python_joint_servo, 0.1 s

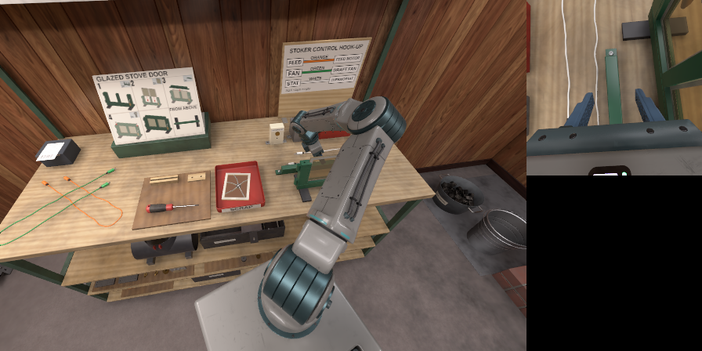R joints 65 62 46 89 -84 66 -56, 486 -442 85, -16 -47 -87, -95 32 1, 64. Torso joints 590. Base. Head -28 50. Camera -8 114 777, 57 -30 -77, -47 -88 0
arm.servo_j([1.138, 1.085, 0.802, 1.555, -1.465, 1.160, -0.976])
arm.gripper.move(0.064)
torso.move(0.590)
base.move(0.000, 0.000, 0.000)
head.move(-0.489, 0.872)

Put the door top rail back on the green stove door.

arm.servo_j([1.129, 1.098, 0.792, 1.552, -1.480, 1.159, -0.961])
